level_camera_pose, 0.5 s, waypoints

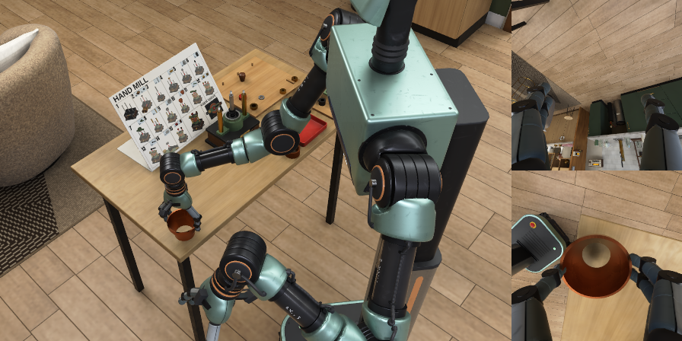R -255 1301 1014, 0 100 0, -90 0 44, 88, tips 0 -54 146, 12 52 147, -12 51 147. L -138 972 484, -43 89 -13, 28 0 -96, 126, tips 0 75 145, 12 -74 147, -12 -74 147. Base. Camera 1382, -2 73 69, 100 2 0
R436825503500600500410500544088t500500500i500500500m500500500 L466743371457589487528500404126t500500500i500500500m500500500 B500500500

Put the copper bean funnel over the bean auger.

R440800532500600500410500545074t500519500i500485500m500486500
